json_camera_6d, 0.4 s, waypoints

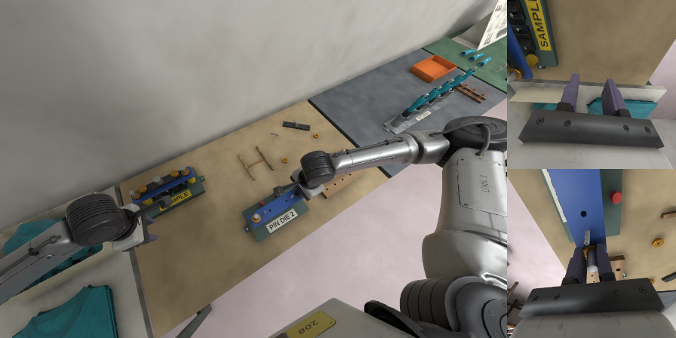R 169 79 604, 0 46 89, -51 -76 40, 20. L -299 175 477, 0 46 89, 41 81 -42, 38. Base. Head -24 62. Camera 699, 0 -46 -89
{"right": {"position": [0.169, 0.079, 0.604], "rotation": [-0.861, 0.451, -0.235, -0.509, -0.764, 0.398], "gripper": 0.020}, "left": {"position": [-0.299, 0.175, 0.477], "rotation": [0.911, -0.367, 0.189, 0.412, 0.808, -0.421], "gripper": 0.038}, "base": [0.000, 0.000, 0.000], "head": [-0.421, 1.090]}

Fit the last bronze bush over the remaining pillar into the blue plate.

{"right": {"position": [0.171, 0.048, 0.559], "rotation": [-0.894, 0.398, -0.208, -0.449, -0.792, 0.414], "gripper": 0.020}, "left": {"position": [-0.300, 0.175, 0.476], "rotation": [0.911, -0.366, 0.189, 0.412, 0.808, -0.421], "gripper": 0.038}, "base": [0.000, 0.000, 0.000], "head": [-0.421, 1.090]}
